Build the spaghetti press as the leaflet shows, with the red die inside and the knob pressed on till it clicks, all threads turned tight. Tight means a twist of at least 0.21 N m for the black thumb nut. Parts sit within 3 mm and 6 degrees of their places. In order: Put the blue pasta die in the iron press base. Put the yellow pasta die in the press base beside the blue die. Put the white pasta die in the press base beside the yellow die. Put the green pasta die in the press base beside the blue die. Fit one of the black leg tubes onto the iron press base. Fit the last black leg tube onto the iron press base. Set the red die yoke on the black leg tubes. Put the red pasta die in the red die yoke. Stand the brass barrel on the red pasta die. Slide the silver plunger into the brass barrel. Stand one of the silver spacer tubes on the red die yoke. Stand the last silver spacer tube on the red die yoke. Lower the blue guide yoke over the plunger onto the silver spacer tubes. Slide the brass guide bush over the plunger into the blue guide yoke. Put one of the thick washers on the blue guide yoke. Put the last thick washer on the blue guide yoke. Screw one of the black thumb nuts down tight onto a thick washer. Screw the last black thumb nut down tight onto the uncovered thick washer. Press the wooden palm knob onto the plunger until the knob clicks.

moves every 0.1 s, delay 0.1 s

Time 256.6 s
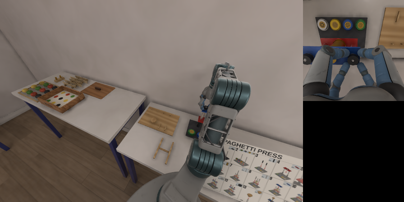C540 R595633392500600500466500594037t500472657i528500657m500528657r472500657e565557326

hold
R503500506
R502500510
R489500508
R478500500
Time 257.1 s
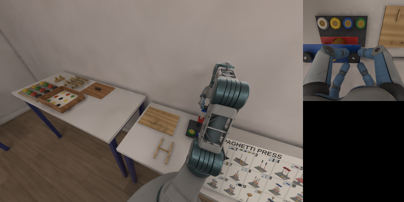C540 R595633394500600500466500594038t500470657i528500657m500528657r472500657e565558329

R484500484
R502500473t500505499
R523501479
R531501500t500501500r510500497
R520501523m500494499r504500499
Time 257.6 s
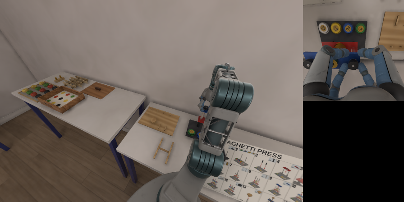C540 R596632389500600501465499594044t500473657i528500657m500536659r471500658e567557325

R500502530t500499500m500491498r501500500
R476500520i494500499m500496499
R468502500i489500498m500499500e487493491
R479500477i496500499r499500500
R499500470t500508498
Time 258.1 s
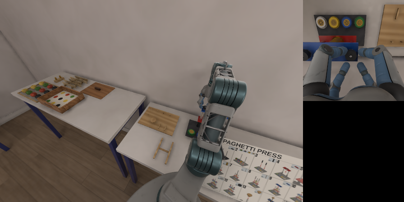C540 R590633394500600500465500594040t500468658i528500658m500528657r471500658e563557326

R522501480t500503500
R532500501i501500500r510500498
R521501523t500499500r505500499
R500502530m500492497r501500500
R477500520i494500499
